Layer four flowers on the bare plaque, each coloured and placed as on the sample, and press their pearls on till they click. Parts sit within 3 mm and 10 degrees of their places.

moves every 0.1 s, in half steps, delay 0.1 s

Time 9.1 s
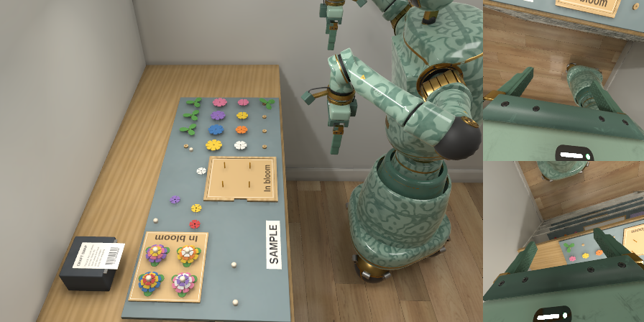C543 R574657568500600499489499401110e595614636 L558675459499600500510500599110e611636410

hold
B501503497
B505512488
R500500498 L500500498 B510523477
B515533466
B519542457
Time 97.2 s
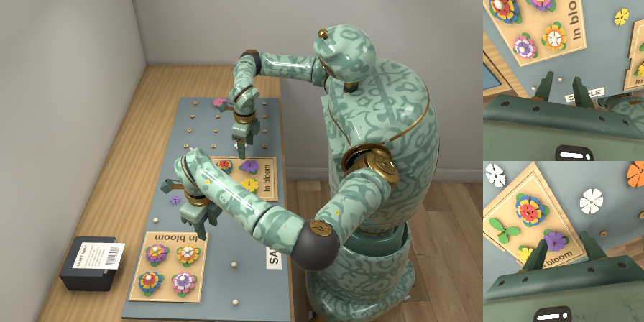C543 R498715496501600499535501594068e507674567 L473700402503600501552497586038e529651355

R470500605502490500500
R470500607502490500500
R470500607502490500500
R472500606502488500500
R472500604502488500500
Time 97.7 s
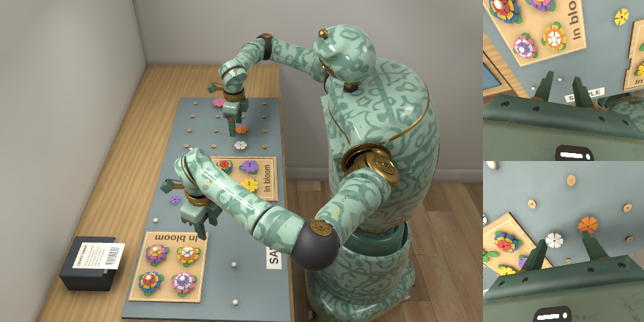C543 R490715524501600499526501597068e521671589 L473700402503600501552497586038e529651355

R470500607502490502500
R470498605500490502500
R470500607500490500500
R470500605502490500500
R472502602502490502500
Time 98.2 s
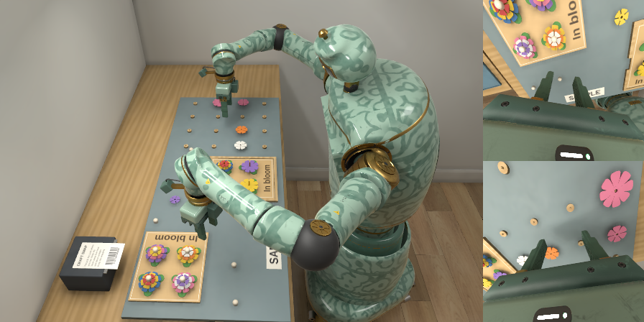C543 R482715553501600498516501599068e534669601 L474700402503600501552497586038e529651355

R473508596502490502500
R478516582502490500500
R483522564502492500500
R487522543502494502500
R492516525502496502500
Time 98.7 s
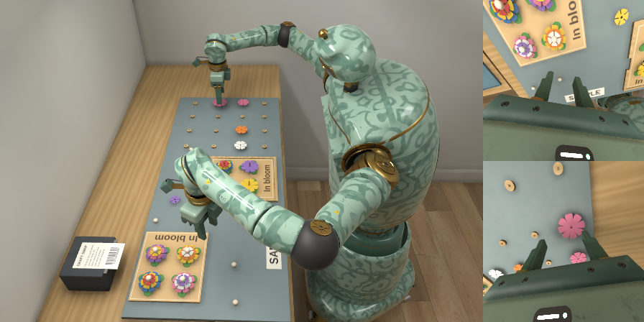C543 R475717575501600499507501600068e540669605 L473700402503600501552497586038e529651355

R497508512
hold
R502500500500498500500
hold
hold
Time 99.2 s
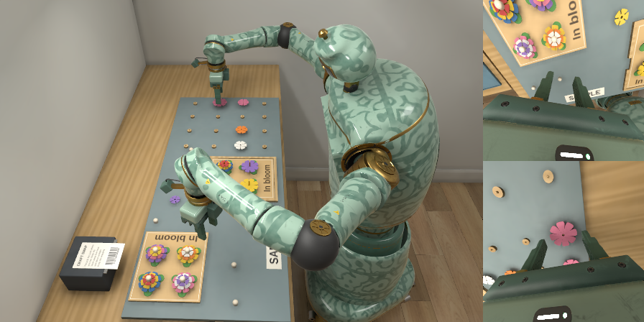C543 R474721580500600500504500600068e541669605 L473700402503600501552497586038e529651355

R500498500
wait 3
R502510500500500502500
R502522500
R502524500
R502520500
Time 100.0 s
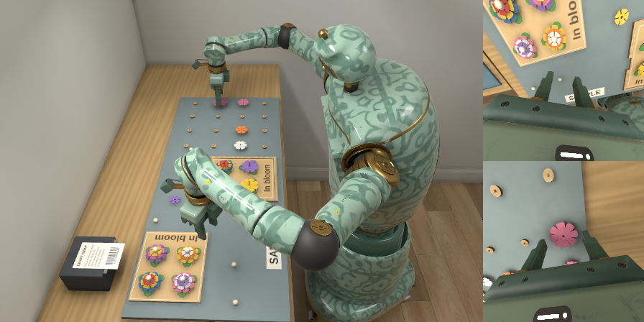C543 R474723580500600500504500600068e541671605 L474700402503600501552497586038e529651355

R502512500
R500508500
hold
hold
R502498500500502500485
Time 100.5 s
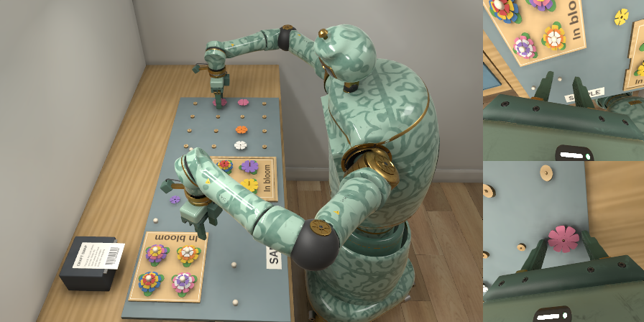C543 R474726580500600500504500600068e541672605 L474700402503600501552497586038e529651355

hold
hold
hold
R502498500
R502484500
R500466494
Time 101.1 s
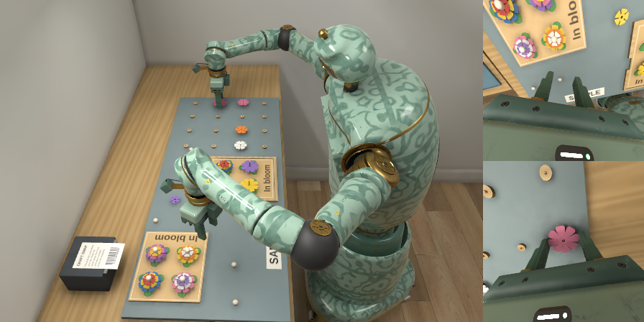C543 R474726580500600500505500600057e541672605 L473700402503600501552497586038e529651355

R502452468500502500500
R503446436500504500500
R505460411500506500500
R504478401500508500500
R506492395500510500500
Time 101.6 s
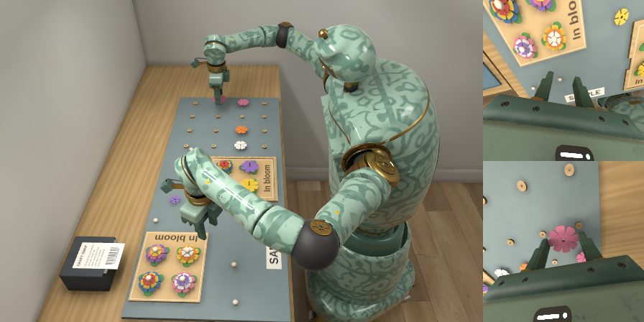C543 R474716568499600500508500600057e537668603 L474700402503600501552497586038e529651355

R506498395498508500500
R506500395498508500500
R506498395498508500500
R506498393500508500500
R506498395500508500500
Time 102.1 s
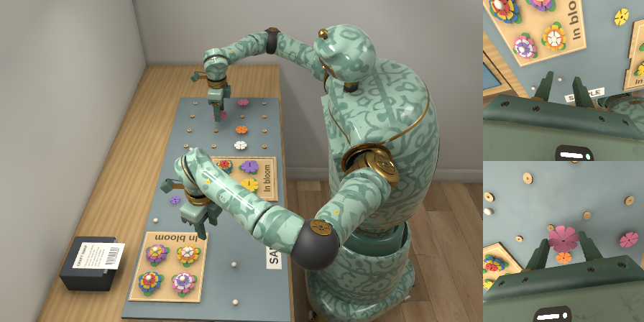C543 R476715540500600500516500599057e524669592 L473700402503600501552497586038e529651355

R508498395498508500500
R508498395498508500500
R506498395498510500500
R504498397498510500500
R506498397500508502500
